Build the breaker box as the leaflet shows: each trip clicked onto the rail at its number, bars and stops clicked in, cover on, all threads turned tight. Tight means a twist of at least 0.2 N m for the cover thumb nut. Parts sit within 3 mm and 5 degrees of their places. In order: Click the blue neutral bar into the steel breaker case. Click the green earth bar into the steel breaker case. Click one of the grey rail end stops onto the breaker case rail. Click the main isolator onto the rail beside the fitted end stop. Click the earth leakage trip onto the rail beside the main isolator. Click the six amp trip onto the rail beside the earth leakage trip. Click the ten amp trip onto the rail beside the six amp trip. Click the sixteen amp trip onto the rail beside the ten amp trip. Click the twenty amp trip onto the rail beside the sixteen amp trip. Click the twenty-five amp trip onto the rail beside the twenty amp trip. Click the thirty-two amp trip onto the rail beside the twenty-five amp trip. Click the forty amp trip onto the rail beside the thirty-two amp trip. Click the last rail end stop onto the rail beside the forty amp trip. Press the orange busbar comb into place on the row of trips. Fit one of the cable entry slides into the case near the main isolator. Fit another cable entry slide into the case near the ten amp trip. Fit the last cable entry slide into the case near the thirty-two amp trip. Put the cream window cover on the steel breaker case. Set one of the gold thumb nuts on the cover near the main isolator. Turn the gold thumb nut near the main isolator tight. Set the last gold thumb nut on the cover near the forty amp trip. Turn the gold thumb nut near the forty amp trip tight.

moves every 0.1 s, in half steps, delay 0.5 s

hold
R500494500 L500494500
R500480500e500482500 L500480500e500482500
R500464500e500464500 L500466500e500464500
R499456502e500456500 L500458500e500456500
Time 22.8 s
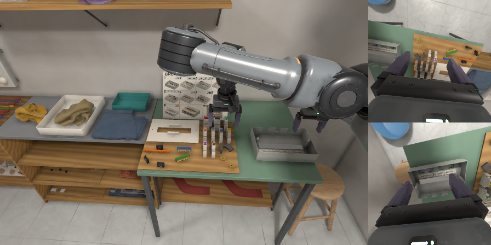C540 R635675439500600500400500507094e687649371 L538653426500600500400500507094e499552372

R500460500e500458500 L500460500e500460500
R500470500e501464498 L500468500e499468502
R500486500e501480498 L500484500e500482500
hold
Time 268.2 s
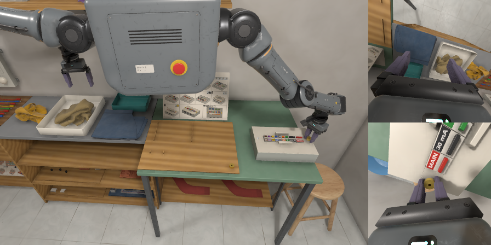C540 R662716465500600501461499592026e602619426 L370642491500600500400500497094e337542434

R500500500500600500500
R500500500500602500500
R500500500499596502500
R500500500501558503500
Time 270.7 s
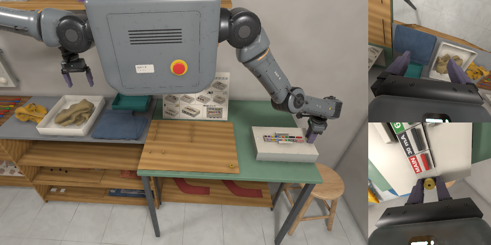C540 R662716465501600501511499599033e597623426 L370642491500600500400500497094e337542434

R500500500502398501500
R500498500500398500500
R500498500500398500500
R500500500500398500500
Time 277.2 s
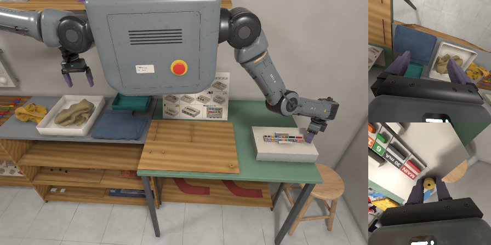C540 R662716465501600500554499584033e592627428 L370642491500600500400500497094e337542434

R500500500500398500500
R500500500500398500500
R500500500500396500500
R500500500500396500500
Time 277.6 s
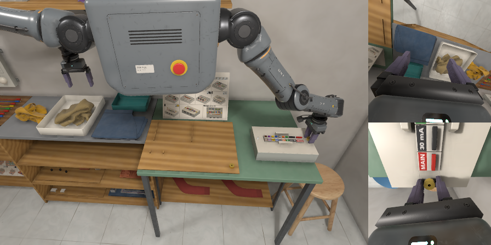C540 R662717465500600501479499598033e599621426 L370642491500600500400500497094e337542434

R500498500500398500500
R500498500500398500500
R500500500503398499500
R500500500503398499500
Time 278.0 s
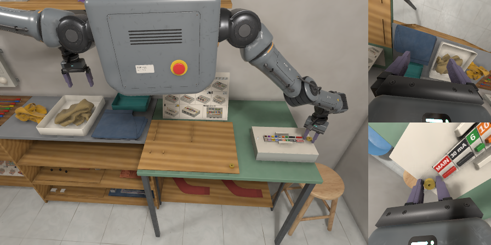C540 R662716465500600501416499554033e605615426 L370642491500600500400500497094e337542434

R500500500500398500500
R501498503500396500500
R500500500501404498467
R499502497500442500500
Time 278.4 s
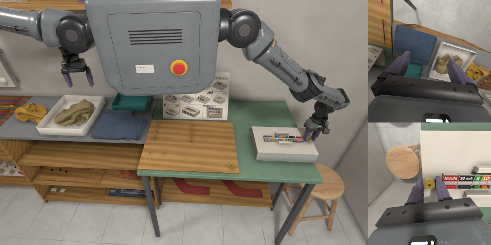C540 R662716465499600501402499478033e610610428 L370642491500600500400500497094e337542434

R500500500500480500500
hold
hold
hold
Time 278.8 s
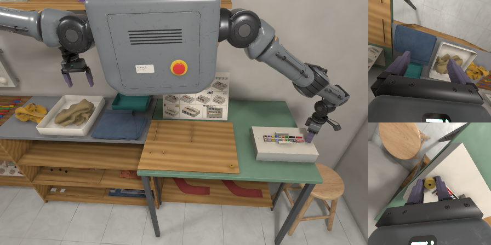C540 R662716465499600501446500416033e613606430 L370642491500600500400500497094e337542434

R500500500500508500500
R500500500500544500500
R500500500500580500500
R500500500499598502500
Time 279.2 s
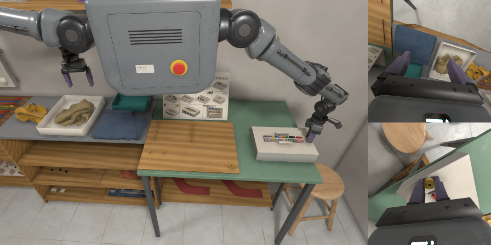C540 R662716465499600501461500408027e613605430 L370642491500600500400500497094e337542434

R500500500499600502500
R500500500499600502500e483522494
R500500500499602502500
R500500500499602502500
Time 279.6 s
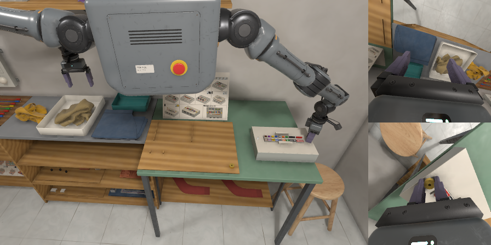C540 R662716465499600501441500419026e613606429 L370642491500600500400500497094e337542434

R500500500499600502500
R500500500501600503500
R500500500501600503500
R500500500501600503500
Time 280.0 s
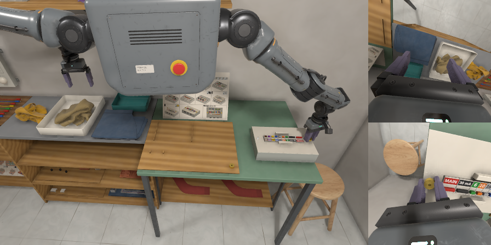C540 R662716465499600501402500482026e610610428 L370642491500600500400500497094e337542434

R500500500501602503500
R500500500500602500500
R500500500500600500500e468530502
R500500500502600501500
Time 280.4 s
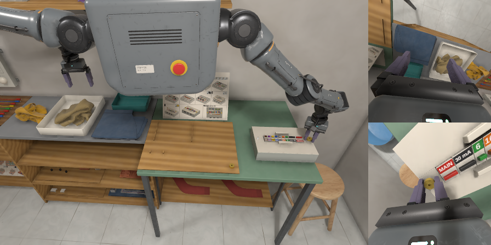C540 R662716465500600501417499556026e607614426 L370642491500600500400500497094e337542434

R500500500502600501500
R500500500502600501500
R500500500502600501500
R500500500502600501500
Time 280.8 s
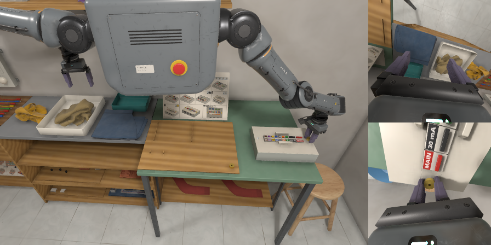C540 R662716465500600501479499598026e602619426 L370642491500600500400500497094e337542434

R500500500499600502500
R500500500499600502500
R500502500500600500500
R500502500500602500500
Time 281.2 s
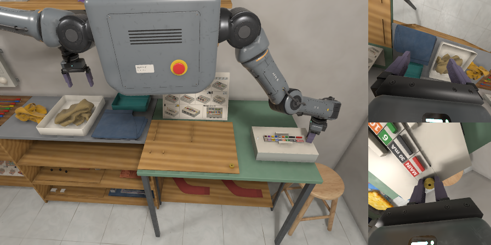C540 R662716465501600501553499585026e594625427 L370642491500600500400500497094e337542434

R500502500500602500500
R500502500500600500500e485506522
R500502500500592500500
R500502500499558502500
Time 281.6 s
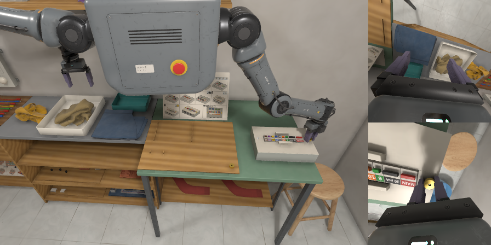C540 R662716465500600500597500524026e587630431 L370642491500600500400500497094e337542434

hold
hold
hold
R500500500502498501510
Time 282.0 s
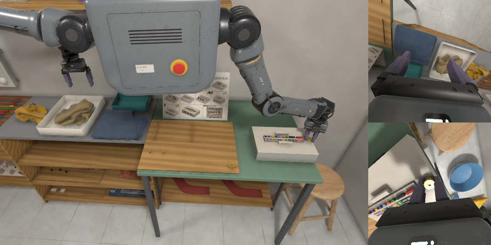C540 R662716465500600500587500450026e581633436 L370642491500600500400500497094e337542434

R500500500502498501507
hold
hold
R500500500500500500500
hold
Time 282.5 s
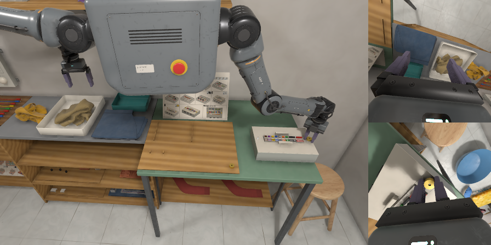C540 R662716465500600499577500436026e581633438 L370642491500600500400500497094e337542434

R500500500500476500500
R502500501501434498500
R502500501501406498500
R500500500500398500500
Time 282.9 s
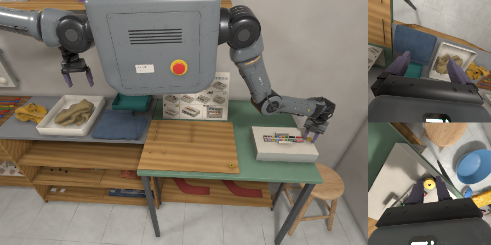C540 R662717465499600500577501436033e581633438 L370642491500600500400500497094e337542434

R500500500500398500500
R500500500500398500500
R500500500503398499500
R500500500502398501500
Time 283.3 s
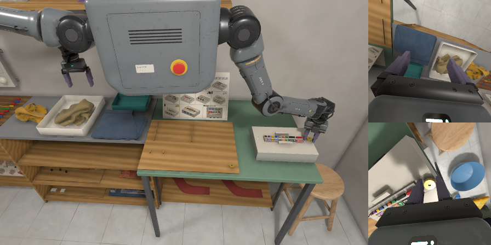C540 R662717465500600500593500464033e581633437 L370642491500600500400500497094e337542434

R500500500500398500500
R502498501500398500500
R500500500502398501500e543470485
R500500500502398501500
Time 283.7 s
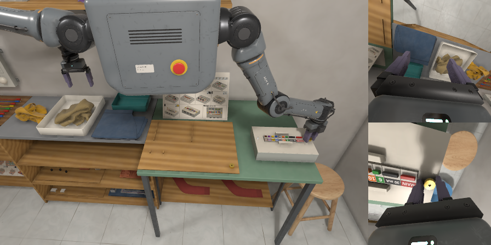C540 R662717465501600500591499541033e586631432 L370642491500600500400500497094e337542434

R501498498500398500500
R500498500500398500500
R500500500500398500500
R500500500502398501500
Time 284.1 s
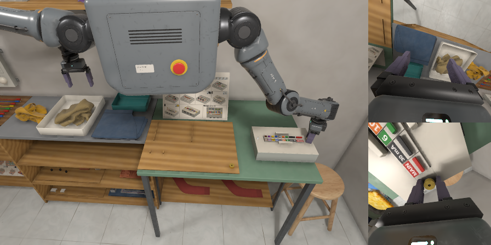C540 R662717465501600501536499593033e592627428 L370642491500600500400500497094e337542434

R500500500502398501500
R500500500500398500500
R500500500501398498500
R500498500501398498500
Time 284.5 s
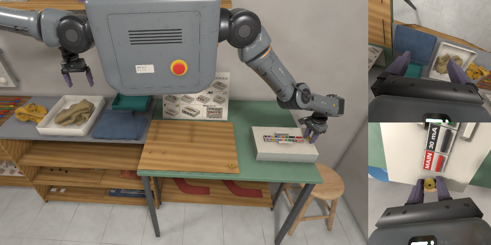C540 R662717465500600501459499591033e600620426 L370642491500600500400500497094e337542434

R500498500500398500500
R499500502500396500500
R500500500500396500500
R499500497500398500500
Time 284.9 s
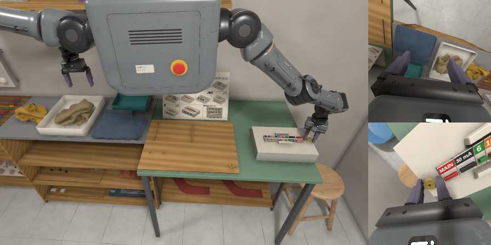C540 R662717465499600501407499536033e606614427 L370642491500600500400500497094e337542434

R502498501501398498500
R499500502501398498500
R498500499500398500500
R500500500500398500500
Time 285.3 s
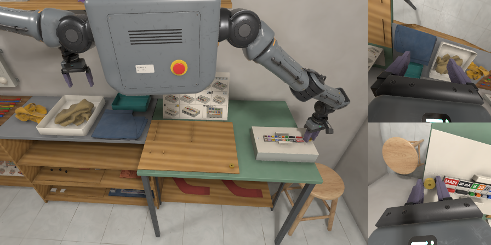C540 R662717465499600501409499459033e610610428 L370642491500600500400500497094e337542434

R502500501500420500467
R500500500500462500500e500500500
hold
hold
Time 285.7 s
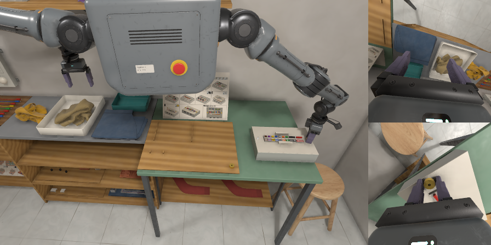C540 R662717465499600500464500407033e613606429 L370642491500600500400500497094e337542434

hold
hold
R500500500500524500500
R500500500500568500500
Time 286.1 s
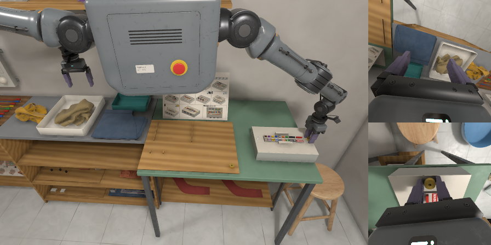C540 R662717465499600500510500400033e614604430 L370642491500600500400500497094e337542434

R500500500500598500500
R500500500500606500500
R500500500499608502500
R500500500499608502500
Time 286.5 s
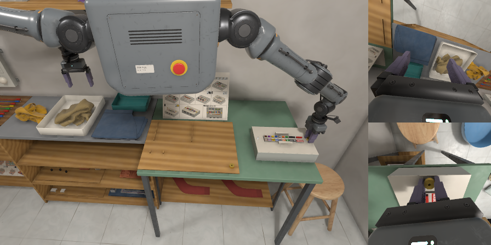C540 R662717465499600500507500400026e614604430 L370642491500600500400500497094e337542434

R500500500499606502500
R500500500499606502500
R500500500499608502500
R500500500501608503500e479524492
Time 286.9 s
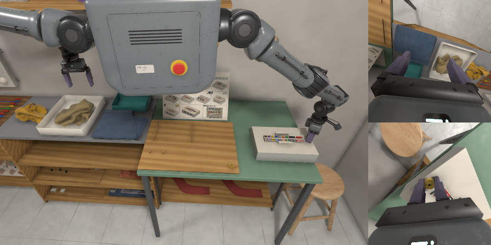C540 R662717465499600500439500420026e612607429 L370642491500600500400500497094e337542434

R500500500501606503500
R500500500499606502500
R500500500499608502500
R500500500502608501500
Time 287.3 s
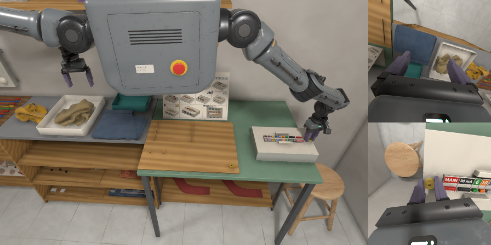C540 R662717465499600501401500490026e610610428 L370642491500600500400500497094e337542434

R500500500502608501500
R500500500501608503500
R500500500501606503500
R500500500500606500500
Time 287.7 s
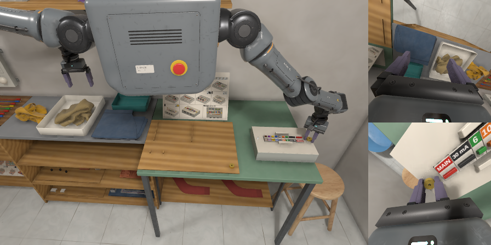C540 R662717465500600501424499566026e605615427 L370642491500600500400500497094e337542434

R500500500500606500500
R500500500500608500500
R500500500500608500500
R500500500500606500500
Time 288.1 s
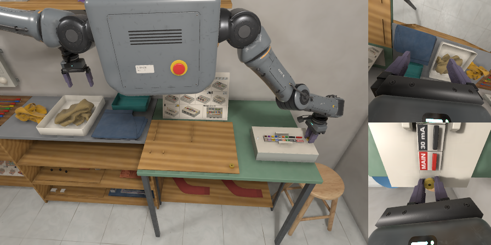C540 R662717465500600501497499600026e600621426 L370642491500600500400500497094e337542434

R500500500502606501500
R500500500502608501500
R500500500499606502500
R500500500499606502500
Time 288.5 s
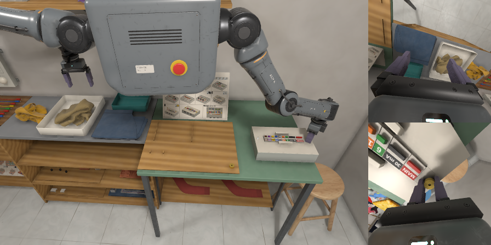C540 R662717465501600500571499571026e592627428 L370642491500600500400500497094e337542434

R500500500500582500500
R500500500500540500500
hold
R501500503500502500500
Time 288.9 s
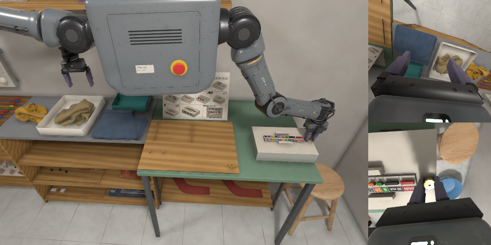C540 R662717465501600500600499497026e584632433 L370642491500600500400500497094e337542434

hold
R502500501500500500510
R502500501500500500507
hold
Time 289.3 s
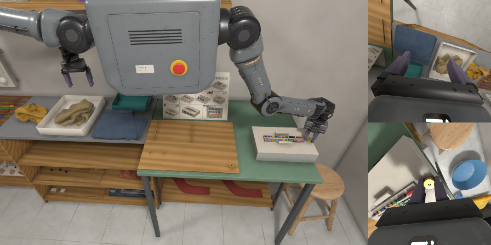C540 R662717465500600500587500451026e581633438 L370642491500600500400500497094e337542434

hold
R499500502500476500500
R499500502500434500500
R501500498501406498500e519490474
R501500498501398498500
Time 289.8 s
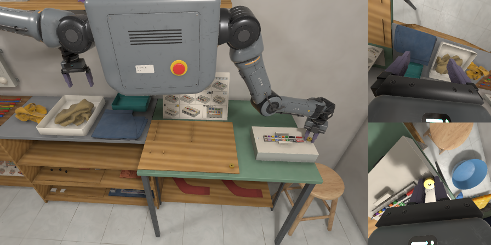C540 R662717465500600500587500451032e581633438 L370642491500600500400500497094e337542434

R501500498500398500500
R499500502502396501500
R500500500502396501500
R502500501500398500500e539476479
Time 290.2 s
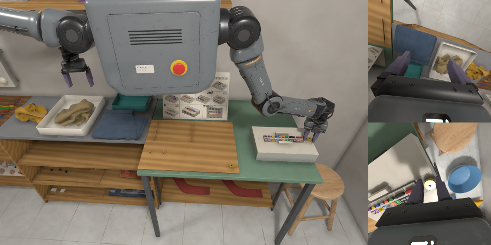C540 R662717465500600500596500472033e582633437 L370642491500600500400500497094e337542434

R500500500500398500500
R501500498502398501500
R500500500502398501500
R501500498500398500500
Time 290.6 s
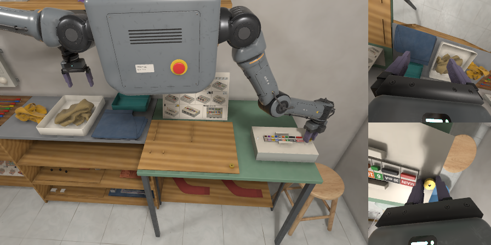C540 R662717465501600500588499548033e587630431 L370642491500600500400500497094e336542434

R501500498500422500467
R500498500500464500500
R499500502502492501500
R500500500
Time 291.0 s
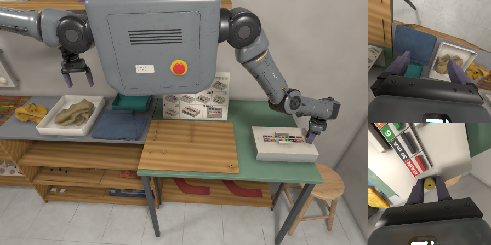C540 R662717465500600501528499596033e595625427 L370642491500600500400500497094e337542434

hold
hold
hold
hold
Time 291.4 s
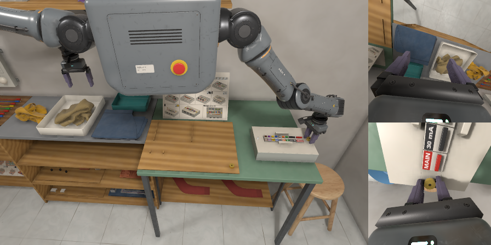C540 R662717465500600501473499596033e600620426 L370642491500600500400500497094e337542434

hold
hold
R503498499
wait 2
R503498499500540500500
R503498499500582500500
R503498499500596500500
R501498498500590500500
R501498498500558500500
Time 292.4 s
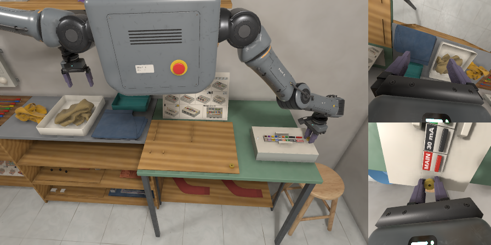C540 R662717465500600501473499596026e600620426 L370642491500600500400500497094e337542434

hold
R503500499500506500500
hold
hold
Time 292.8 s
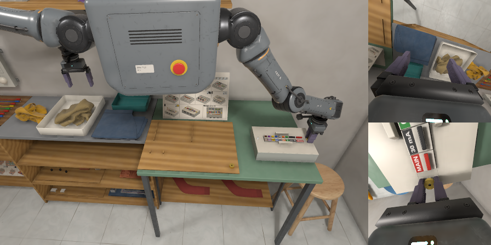C540 R662717465500600501520499598024e596624427 L370642491500600500400500497094e337542434

R503500499500536500500
R503500499500562500500
R500500500500546500500
hold
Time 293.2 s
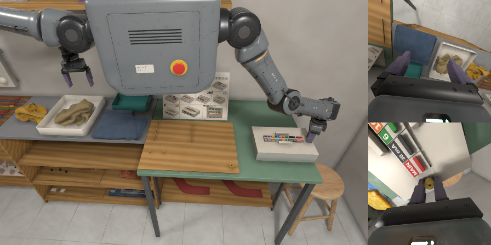C540 R662717465500600501543499590025e594626428 L370642491500600500400500497094e337542434

R500500500500504500500
hold
R500500500500502500510
R500500500500502500508
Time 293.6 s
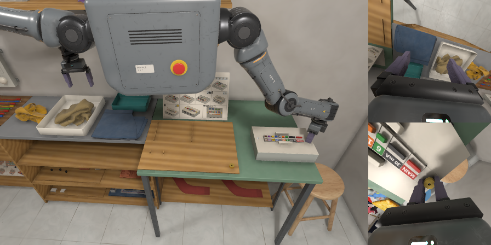C540 R663717465500600501566499575026e592627429 L370642491500600500400500497094e337542434

hold
hold
hold
hold
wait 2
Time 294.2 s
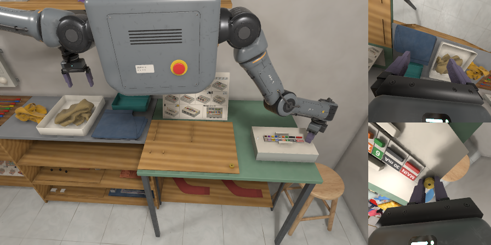C540 R663717465500600500568499573026e591628429 L370642491500600500400500497094e337542434

hold
hold
hold
R497500501
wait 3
R498470499500498500500
R488442497500492500506
R448456484500468500500e449530476
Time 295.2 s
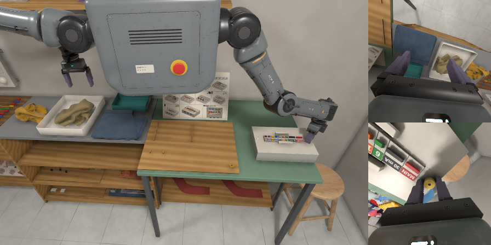C540 R662717465500600501569499572034e590628429 L370642491500600500400500497094e337542434

R405486471500442500500
R383504462499430502500
R382504464499428502500
R383504467500430500500e394530481
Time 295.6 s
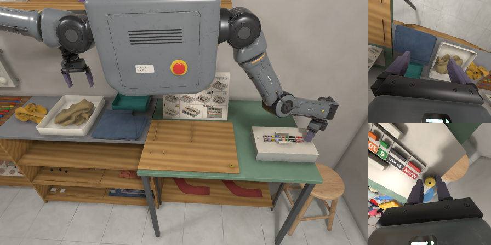C540 R662712465501600501568499573034e589629429 L370642491500600500400500497094e337542434

R382506464499430502500e378528495
R379506467499428502500e388516489
R383504467500428500500e408502456
R385504463499428502500e422490425
